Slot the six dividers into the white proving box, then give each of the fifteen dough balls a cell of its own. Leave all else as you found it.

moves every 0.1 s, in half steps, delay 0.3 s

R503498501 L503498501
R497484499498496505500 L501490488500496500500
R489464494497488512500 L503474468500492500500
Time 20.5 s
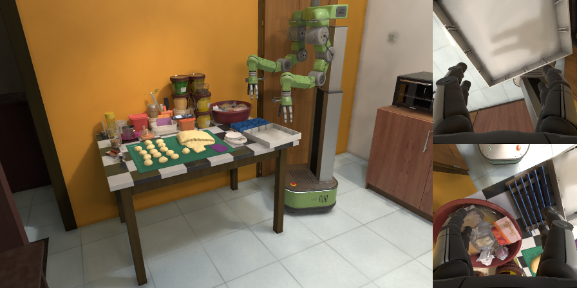C523 R561634804500600500506500400126t518426647i518574647m482574647r482426647e625586843 L604654721500600500494500600126t518574647i518426647m482426647r482574647e666600767

R482446491495482518500 L505458445500486500500
R479432488493478523500 L506444427500480500500
R476426487492476526500 L505438416500478500500
R475424485492476526500 L508436413498476501500
R474424486492476526500 L515436414497476499500
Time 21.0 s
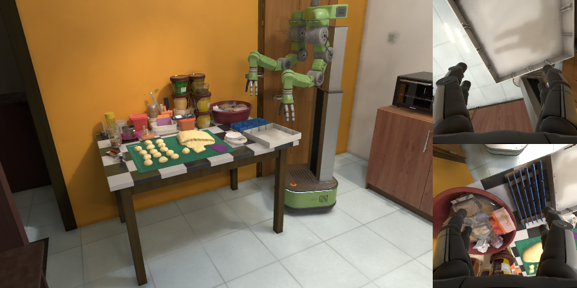C523 R557626802490599497516498401126t518426647i518574647m482574647r482426647e626585843 L605648713500600500486500599126t518574647i518426647m482426647r482574647e662599764

R476424487492476526500 L524438414499476498500
R477426489492478526500 L539442418500476500500
R477432489493478523500 L554446422498476501500
R481442491494482520500 L566452428497476499500
R487458495496488515500 L575458434497476499500
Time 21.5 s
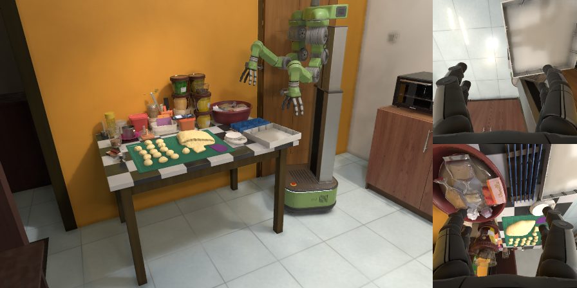C523 R550605798469594485538498408126t518426647i518574647m482574647r482426647e627582844 L609631689500600501464499593126t518574647i518426647m482426647r482574647e651590751

R493474499497492508500e497500499 L586466443497476499500e511468471
L594472450499476498500
L599480461499476498500
L604490472498478501500
L601494480497478499500
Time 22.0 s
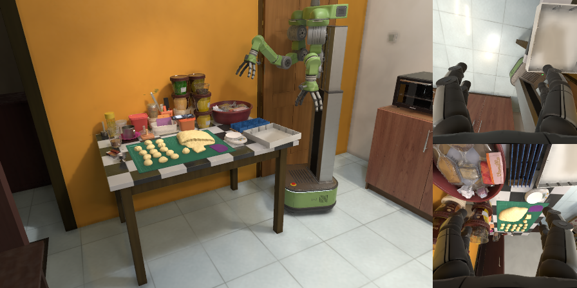C523 R545593795459588476550500414126t518426647i518574647m482574647r482426647e626581843 L628620671500600500444500583126t518574647i518426647m482426647r482574647e651581741

Re503494501 L591496487499480498500e519508489
L571498491499486498500e514510487
L550500494499490498500e511506490
L530498497499494498500e506500495
Le501500497
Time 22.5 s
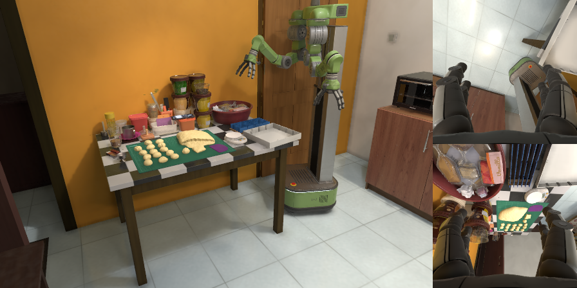C523 R545594795460588476550500414126t518426647i518574647m482574647r482426647e626580844 L654618664499600500429499570126t518574647i518426647m482426647r482574647e657579737

hold
hold
hold
hold
R503498503 L503498503
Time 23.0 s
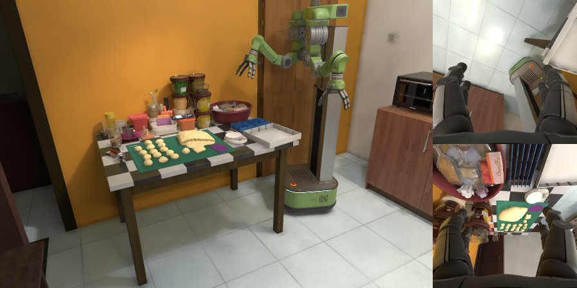C523 R545594795460588476550500413126t518426647i518574647m482574647r482426647e626580844 L659618663500600500426500568126t518574647i518426647m482426647r482574647e659580736

R504498505
R504498505
L502498504
hold
hold
hold
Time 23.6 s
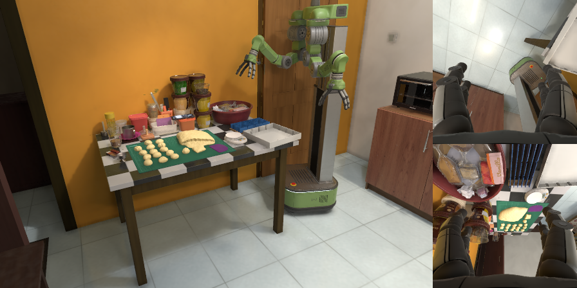C523 R545594795460588476550500413126t518426647i518574647m482574647r482426647e626580844 L659618663500600500426500568126t518574647i518426647m482426647r482574647e659580736

R503506501e500506500 L503506501e502506499
R503520501e500518500 L503520503e502518499
R502534504e503530501 L503532503e501530502
R502538504e503536503 L501538502e500536500
R501538502e503538501 L501540502e500538500
R503534501e500536500 L501534502e500536500
R503534503e502536499 L502534504e500536500
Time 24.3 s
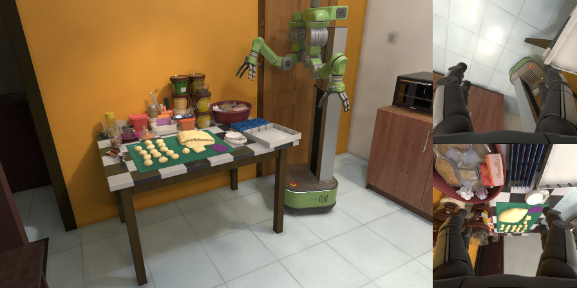C523 R545598795460588477550500413126t518426647i518574647m482574647r482426647e626584844 L659623663500600500426500568126t518574647i518426647m482426647r482574647e659584737

R503534503e500536500 L503532503e500536500
R501534502e500536500 L503532503e500536500
R501532502e500534500 L501530502e499534498
R502532504e500534500 L501532502e499534498
R502536504e500536500 L501536502e500536500
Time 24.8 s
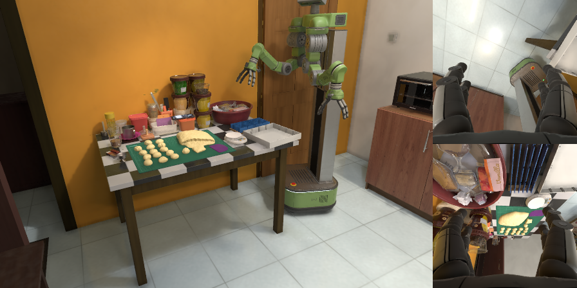C523 R546608795460588476550500413126t518426647i518574647m482574647r482426647e627594844 L659633663500600500426500568126t518574647i518426647m482426647r482574647e659594737

R503534501e500536500 L503534501e500536500
R503534501e500536500 L503534501e500534500
R503532501e500534500 L503532501e500534500
R502532504e500534500 L502532504e500534500
R502532504e500534500 L502532504e500534500
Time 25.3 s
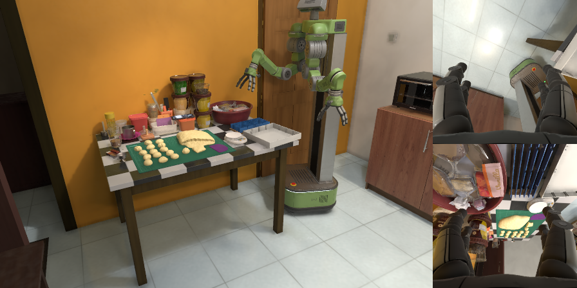C523 R545618795460588476550500413126t518426647i518574647m482574647r482426647e627603844 L659643663500600500426500568126t518574647i518426647m482426647r482574647e659603737

R502532504e500534500 L501530502e500534500
R501526502e497530499 L501526502e501530497
R503514501e497522497 L501514502e501522497
Re497510497 Le501510497
hold
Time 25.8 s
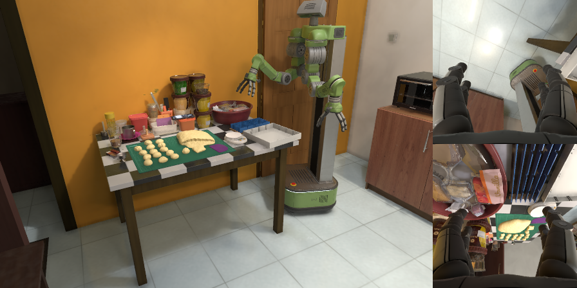C523 R545627795460588476550500413126t518426647i518574647m482574647r482426647e627613844 L659652663500600500426500568126t518574647i518426647m482426647r482574647e659612737

hold
hold
B500501500
R501500502 B503509500
L503500501 B508521500
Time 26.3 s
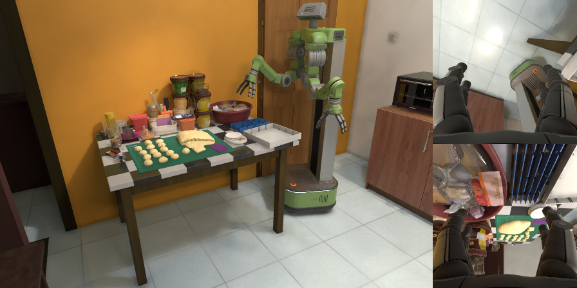C523 R546629795460588476550500413126t518426647i518574647m482574647r482426647e626616844 L659653663500600500426500568126t518574647i518426647m482426647r482574647e659615736

B512531500
B512532500
B509524500
hold
hold
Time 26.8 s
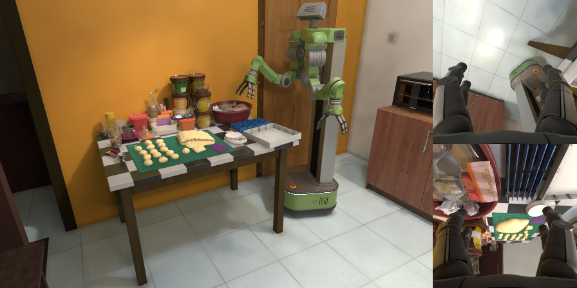C523 R543629787459588476550500413126t518426647i518574647m482574647r482426647e624616836 L657653654500600499426500568126t518574647i518426647m482426647r482574647e656615729

hold
hold
hold
hold
hold
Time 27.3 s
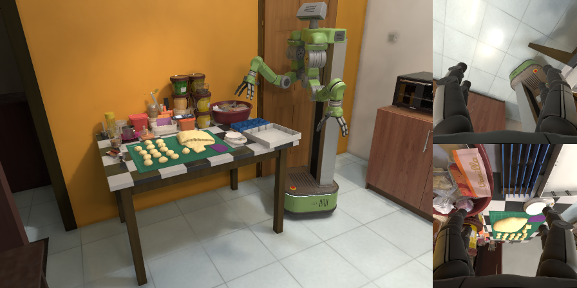C523 R542628783459588476550499413126t518426647i518574647m482574647r482426647e622616830 L655652651500600499426501568126t518574647i518426647m482426647r482574647e655615723

hold
hold
hold
R517514499502500495500t500504500i500496500m500496500r500504500
R532532492505500491500t500509500i500491500m500491500r500509500
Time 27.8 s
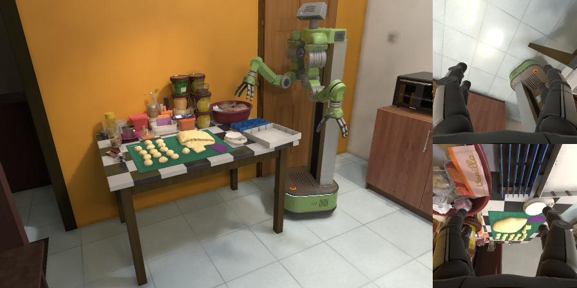C523 R541629781460588477550500413126t518426647i518574647m482574647r482426647e622616830 L655654649500600500426500568126t518574647i518426647m482426647r482574647e654615722

R541544488508500488500t500512500i500488500m500488500r500512500
R543546489508502488500t500510500i500489500m500489500r500511500
R545544492508502488500t500507500i500489500m500489500r500511500
R546544494507500486500t500506500i500489500m500489500r500511500
R545544492507500486500t500505500i500489500m500489500r500511500
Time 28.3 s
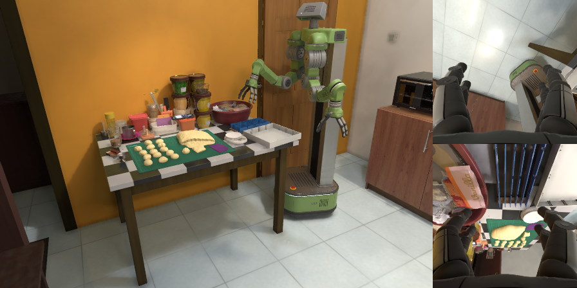C523 R548636780466592480550500413111t518437647i518563647m482563647r482437647e624617830 L655654649500600500426500568126t518574647i518426647m482426647r482574647e655615723

R544548491507500486500t500506500i500489500m500489500r500511500
R546546490507500486500t500507500i500489500m500489500r500511500
R546544490507500486500t500508500i500489500m500489500r500511500
R549542491507502486500t500509500i500489500m500489500r500511500
R549540491507502486500t500509500i500488500m500488500r500512500
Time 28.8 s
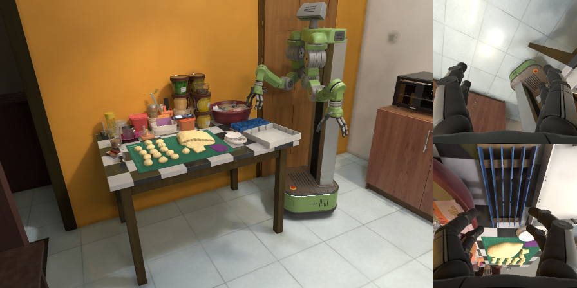C523 R560649777477596487549500413085t518446647i518547647m482547647r482453647e629619830 L655654649500600500426500568126t518574647i518426647m482426647r482574647e655615723

R549540491507500486500t500509500i500488500m500488500r500512500 L501498502
R549540491507500486500t500509500i500487500m500487500r500513500
R549540491509500485500t500511500i500487500m500487500r500513500
R547540492507500486500t500512500i500487500m500487500r500513500
R537532494506502489500t500513499i500487499m500487499r500513499
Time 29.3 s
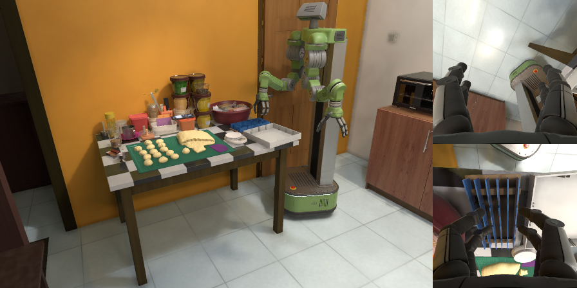C523 R573661774490599494548500412055t518460647i518531647m482531647r482469647e632621830 L655654649500600500426500568126t518574647i518426647m482426647r482574647e654615723

R529524495505500491500t500513499i500493499m500493499r500507499
R517512499t500513500i500494500m500494500r500506500
Rt500512500i500496500m500496500r500504500
Rt500502499i500495498m500495498r500505498
Rt500513494i500478490m500478490r500522490
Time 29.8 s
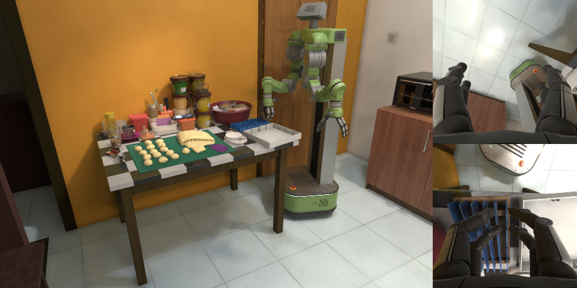C523 R583669772500600500548500412020t518478646i518514646m482514646r482486646e633623829 L655654649500600500426500568126t518574647i518426647m482426647r482574647e654615723

Rt500504500i500499500m500499500r500501500
Rt500510497i500489495m500489495r500511495
R500498500t500510496i500488494m500484492r500516492
Rt500499502i500506503m500504502r500496502
R500500500
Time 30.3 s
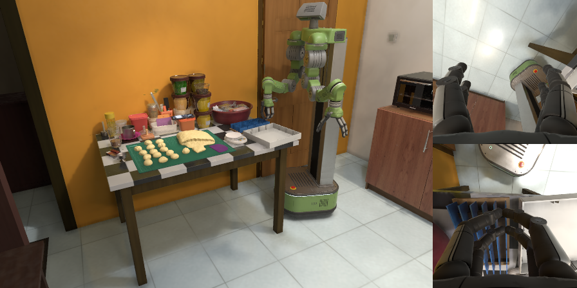C523 R584669772500600500548500412000t518490645i518504644m482507645r482493645e633623829 L655654649500600500426500568126t518574647i518426647m482426647r482574647e654615723

Rt500498502i500507503m500505502r500495502
hold
hold
R500506500
R498512501500502500500
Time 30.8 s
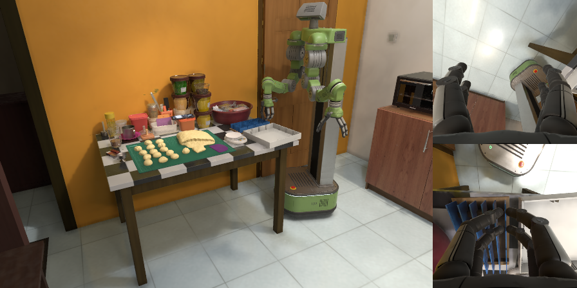C523 R583669772500600500548500412004t518490647i518510647m482510646r482490646e633623829 L655654649500600500426500568126t518574647i518426647m482426647r482574647e654615723

R497514499
R499512498
R499514498
R497514499
R498514501
R498512501
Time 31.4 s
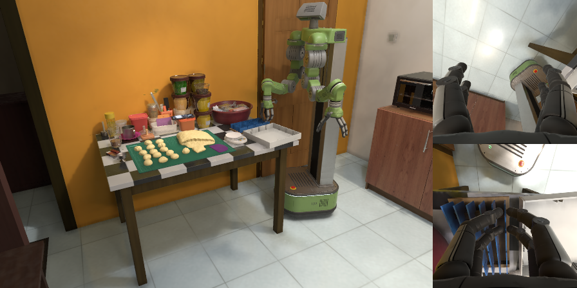C523 R583672772500600500547500412005t518490647i518511647m482511646r482489646e633625828 L655654649500600500426500568126t518574647i518426647m482426647r482574647e654615723

R498510501
R498506501
R501504502
hold
Rr500499501
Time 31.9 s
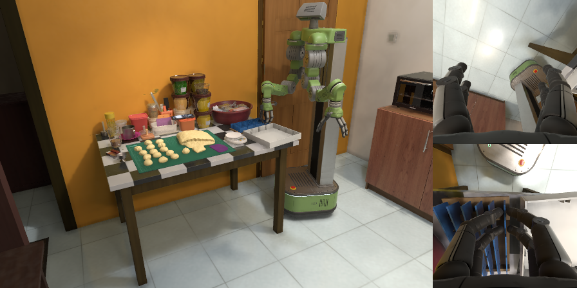C523 R582676771500600500547500412005t518490647i518511647m482511646r482490646e632626828 L655654649500600500426500568126t518574647i518426647m482426647r482574647e654615723

Rr500498501
Rt500503500i500497500m500498500r500500501
Rt500505500i500495500m500495500r500503501
Rt500505500i500495500
Rt500501500i500499500m500498500r500501500
Rt500508496i500489495m500490495r500510495
Rt500515492i500478488m500479489r500520489
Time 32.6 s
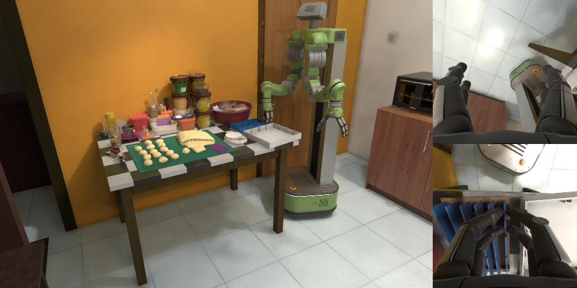C523 R582677771500600500547500412001t518492647i518509647m482510647r482492646e632627828 L655654649500600500426500568126t518574647i518426647m482426647r482574647e655615723

Rt500520488i500471482m500472483r500528483
Rr500527484
Rr500526484
hold
hold
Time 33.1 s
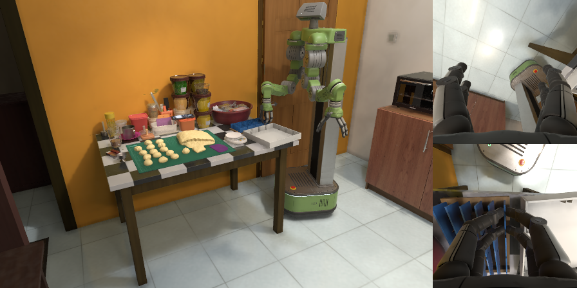C523 R582677771500600500547500412000t518494646i518507646m482507646r482494646e632627828 L655654649500600500426500568126t518574647i518426647m482426647r482574647e654615723

hold
hold
hold
R501496502
R501484502
R501472502
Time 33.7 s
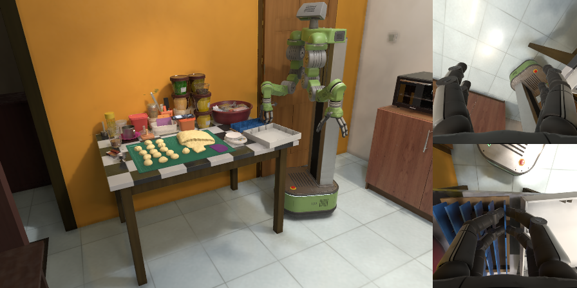C523 R582677771500600500547500412000t518494646i518507646m482507646r482494646e632627828 L655654649500600500426500568126t518574647i518426647m482426647r482574647e654615723

R501460502
R503454501
R506456493e497472493 Le500502500
R513464481
R530480455500498500500
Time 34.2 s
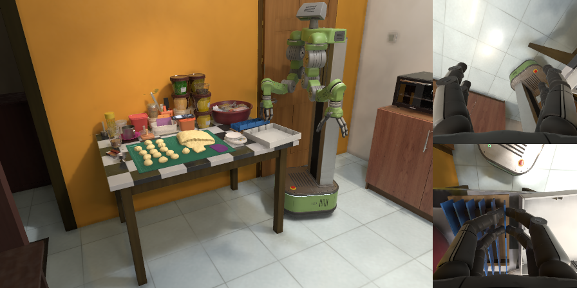C523 R582670771500600500547500412000t518494646i518507646m482507646r482494646e632624828 L655654649500600500426500568126t518574647i518426647m482426647r482574647e654615723

R544496433
R553500418500496500500
R556502412
R555502410498498501500
R557502410497496499500
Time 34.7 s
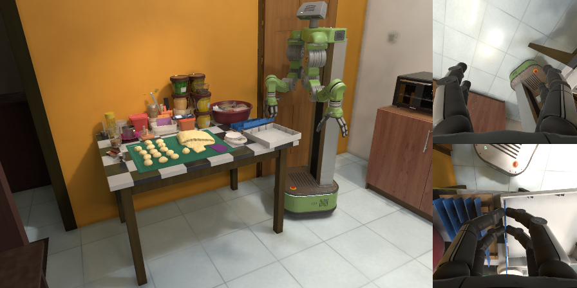C523 R589664760500600500548500412000t518494646i518507646m482507646r482494646e631620823 L655654649500600500426500568126t518574647i518426647m482426647r482574647e654615722

R557500410497496499500
R556500412
R550500422498498501500
R544500433
R532500450496498500500
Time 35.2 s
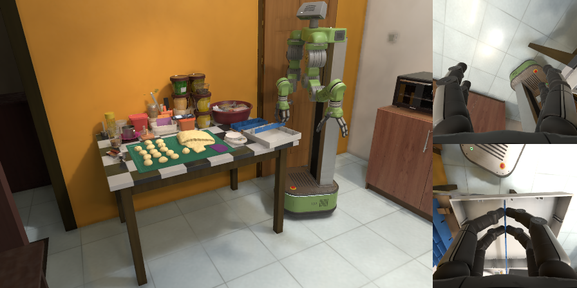C523 R604665735500600501551501414000t518494646i518507646m482507646r482494646e632618807 L655654649500600500426500568126t518574647i518426647m482426647r482574647e654615723

R522500466
R511500486
hold
hold
hold
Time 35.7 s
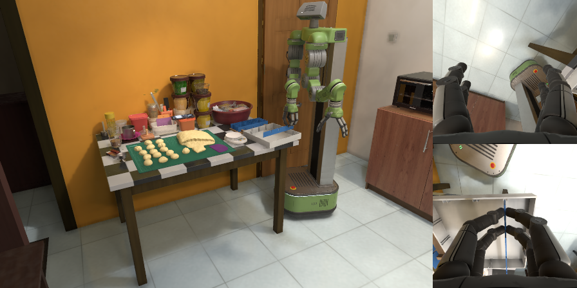C523 R613666720500600500552500415000t518494646i518507646m482507646r482494646e634615794 L655654649500600500426500568126t518574647i518426647m482426647r482574647e654615723

R498498501500498500500
R496498502502498499500
R494500501504500498500
R496500502503500497500
R499502503503500497500
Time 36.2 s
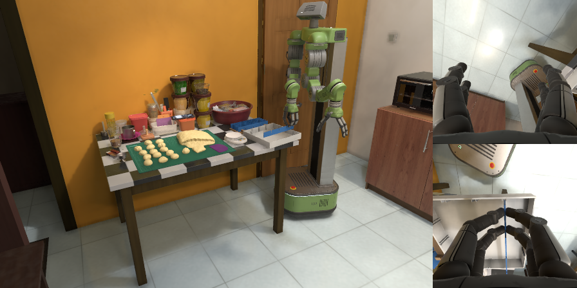C523 R613666720500600500553500415000t518494646i518507646m482507646r482494646e634615794 L655654649500600500426500568126t518574647i518426647m482426647r482574647e654615723

R501504502501500497500
R501506502
R501508502500500500500
R501508502
R497506499
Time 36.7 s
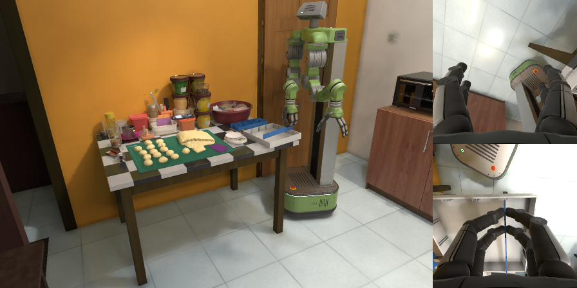C523 R612667720503600502553500415000t518494646i518507646m482507646r482494646e632614792 L655654649500600500426500568126t518574647i518426647m482426647r482574647e655615723

R495502498
R496504500
R498508501
R501508502498500501500
R502510504499500503500
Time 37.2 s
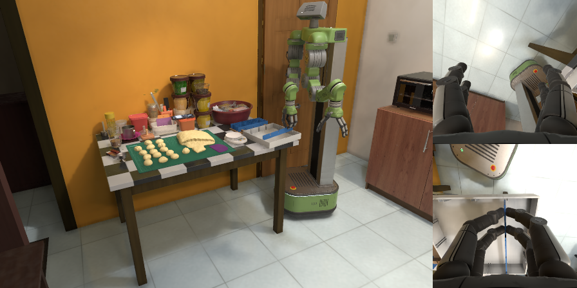C523 R612669720503600503553501415000t518494646i518507646m482507646r482494646e632614792 L655654649500600500426500568126t518574647i518426647m482426647r482574647e655615723

R504514505497500503500t500518491i500473484
R504516505497500503500
R501498502500500500500
hold
hold
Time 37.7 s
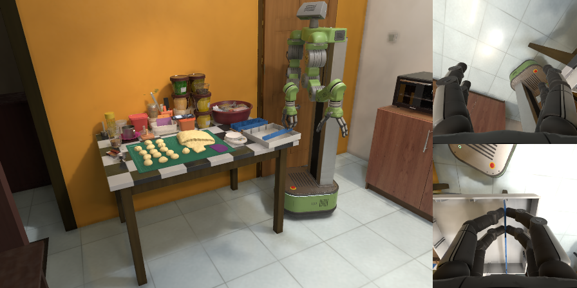C523 R611669719501600500553500415000t518494646i518507646m482507646r482494646e632615792 L655654649500600500426500568126t518574647i518426647m482426647r482574647e654615723

hold
hold
hold
R502502504499500503500
R503500503
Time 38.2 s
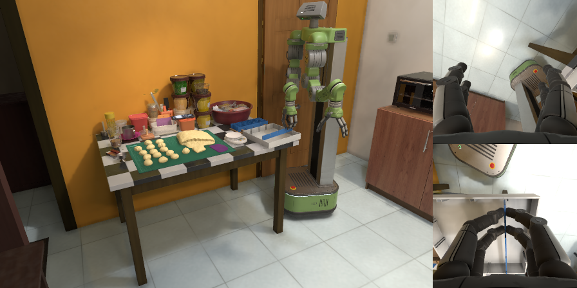C523 R611669719502600501553500415000t518494646i518507646m482507646r482494646e632615792 L655654649500600500426500568126t518574647i518426647m482426647r482574647e654615723

hold
R503500501
R503500501500502500500
R503502501
R502504499
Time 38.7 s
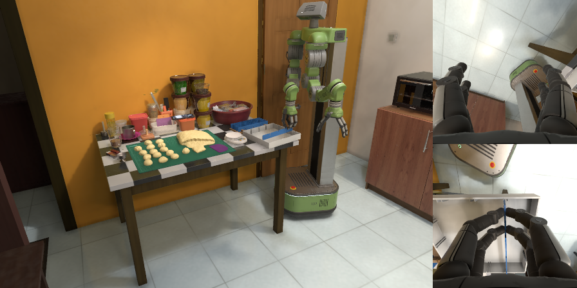C523 R611669719501600501553500415000t518494646i518507646m482507646r482494646e632616793 L655654649500600500426500568126t518574647i518426647m482426647r482574647e654615723

R503506501499500503500
R502506504
R502508504
R501510502499500503500
R503510501
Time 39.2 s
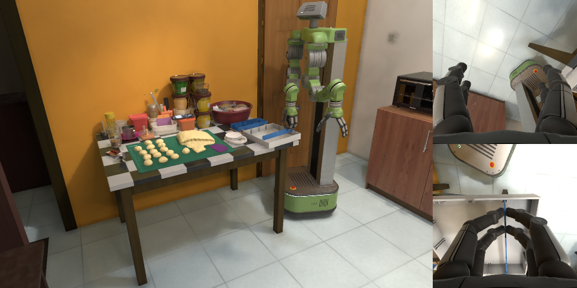C523 R612671719500600501552501415000t518494646i518507646m482507646r482494646e633616792 L655654649500600500426500568126t518574647i518426647m482426647r482574647e654615723

R502510504498500501500
R502508504
R501510502
R501510502
R501510502
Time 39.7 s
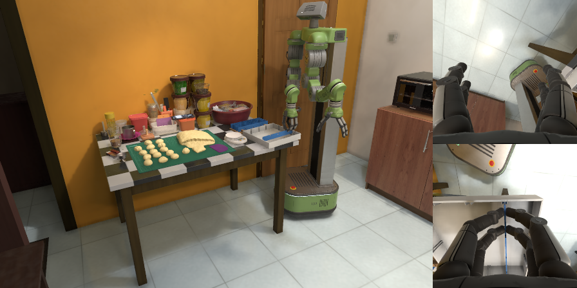C523 R612673719499600500552501415000t518494646i518507646m482507646r482494646e633618793 L655654649500600500426500568126t518574647i518426647m482426647r482574647e655615723

R501510502
R501508502
R501508502
R501508502
R501508502
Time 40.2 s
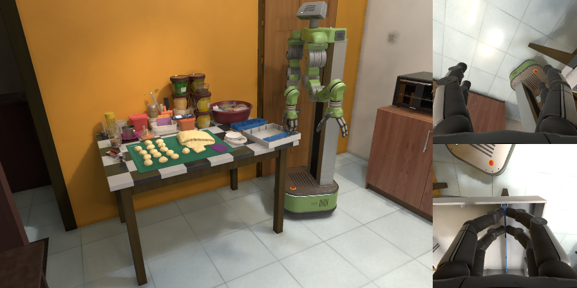C523 R612676719499600500552501414000t518494646i518507646m482507646r482494646e633619793 L655654649500600500426500568126t518574647i518426647m482426647r482574647e654615723

R501504502
R502504504
hold
hold
Rt500510495i500484492m500484492r500515492
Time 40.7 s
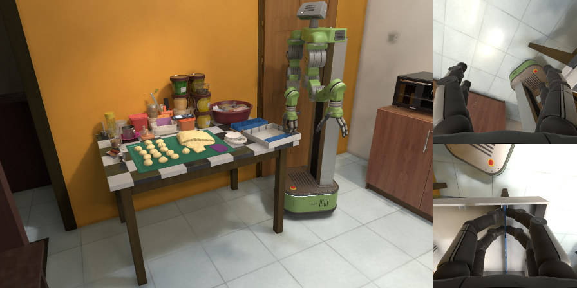C523 R612678719499600500552500414000t518494646i518507646m482507646r482494646e633619793 L655654649500600500426500568126t518574647i518426647m482426647r482574647e654615723

R502502504t500501500i500498500m500498500r500502500
Rt500499500i500501500m500501500r500499500
R501500502t500499500i500501500m500501500r500499500
Rt500498499i500502499m500502499r500498499
R502498504t500498500m500502500r500498500
R502492504t500491500i500508500m500508500r500491500
R501484502t500490500i500510500m500510500r500490500
R501476502i500508500m500508500r500492500
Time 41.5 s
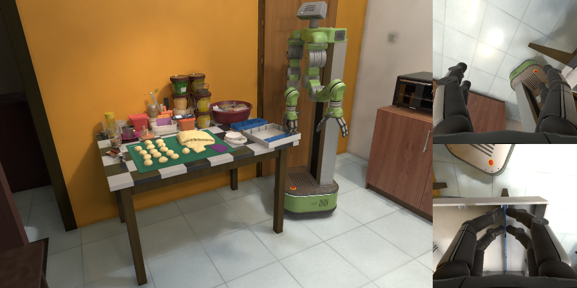C523 R612678719499600500552500414002t518492646i518509646m482509646r482492646e633619793 L655654649500600500426500568126t518574647i518426647m482426647r482574647e655615723

R501470502t500496500i500504500
R501470502r500498501
R501476502
R501484502
hold
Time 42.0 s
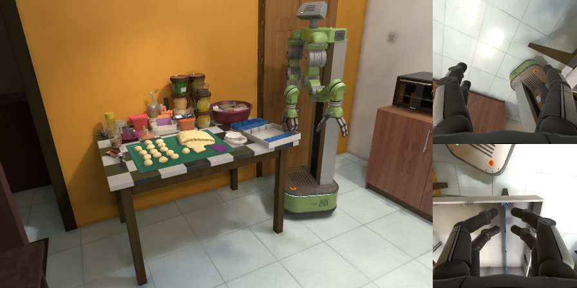C523 R612673719499600500552500415021t518481646i518518646m482519646r482482646e633618793 L655654649500600500426500568126t518574647i518426647m482426647r482574647e654615723

hold
hold
R490498522t500504500i500496501m500496500r500505500
R479498545
R467500566t500505500m500496500r500505500
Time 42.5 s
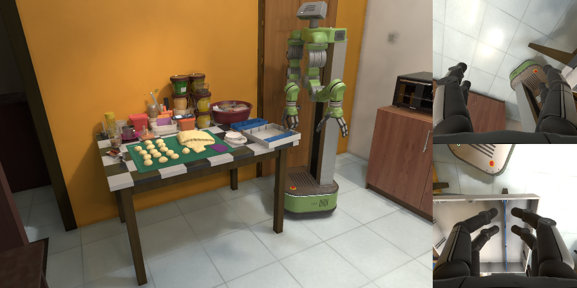C523 R612670719499600500552500415022t518481646i518519646m482519646r482481647e633617793 L655654649500600500426500568126t518574647i518426647m482426647r482574647e654615723

R458500581500502500500t500504500i500494500m500496500r500506500
R457500588t500504500m500496500r500504500
R455500589t500503500m500496500
R453500590503502501500t500503499i500495498m500496499r500505498
R453500590t500508497i500488495m500489496r500513495
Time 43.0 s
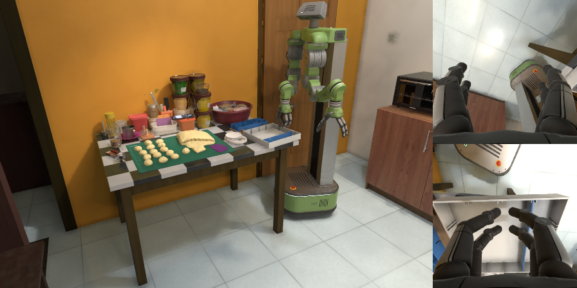C523 R604670734499600499551500414010t518487646i518513647m482514646r482487647e632621804 L655654649500600500426500568126t518574647i518426647m482426647r482574647e655615723

R453500590502502499500t500501500i500498499m500499500r500502499
R453500590t500503499i500494498m500495498r500505498
R453500590501502502500t500497502i500505502m500502502r500495502
R453500590501504502500t500498501m500502501e508494545 Le500502500
R458500581
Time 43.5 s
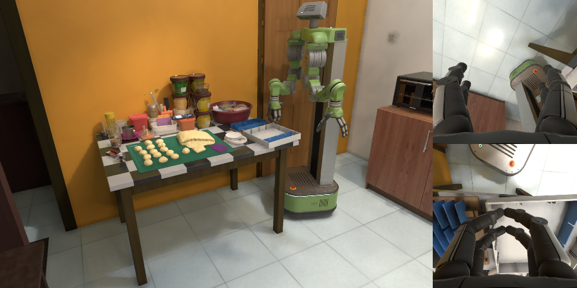C523 R591670758499600499550500413000t518492645i518506645m482509645r482494645e632625820 L655654649500600500426500568126t518574647i518426647m482426647r482574647e654615723

R463500572
R471500555
R481498540
R490498522
hold
